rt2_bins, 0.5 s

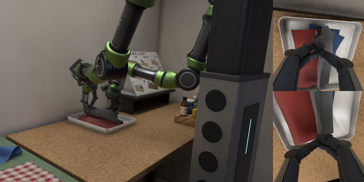R 479 -18 884, 2 -17 -99, 13 -98 17, 0, tips 0 -3 141, 12 3 143, -12 6 145. L 651 15 881, 12 -10 -99, 13 -98 11, 0, tips 0 5 142, 12 -6 145, -12 -7 145. Base. Camera -419 752 1226, 69 -70 -19, -71 -71 6

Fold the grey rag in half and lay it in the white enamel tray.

0 130 111 150 137 129 128 254 128 128 128 128 128 128 128 128 128 131 110 149 151 130 128 255 128 128 128 128 128 128 128 128 128 128 128 128
